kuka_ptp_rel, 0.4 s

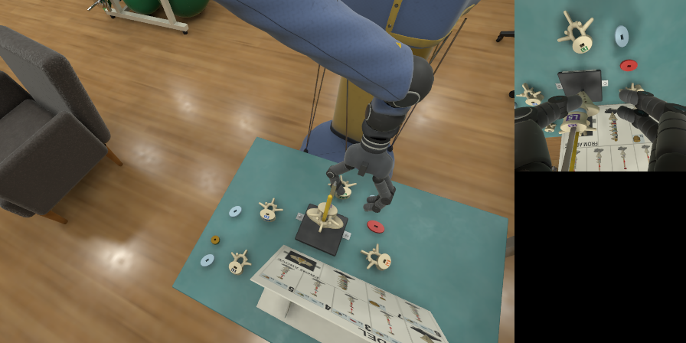R joints 100 -5 -120 116 -62 -24 115, 570 189 143, 33 9 -94, -7 100 7, 57, tips 0 -40 165, 15 39 167, -15 39 167. Torso joints 752. Base. Camera 927 216 871, -34 -36 -87, -57 81 -11

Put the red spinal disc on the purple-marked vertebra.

PTP_REL {A1 -5.74, A2 -4.11, A3 2.35, A4 -15.77, A5 0.06, A6 17.44, A7 -5.02}
SET_torso({t1 1.8})
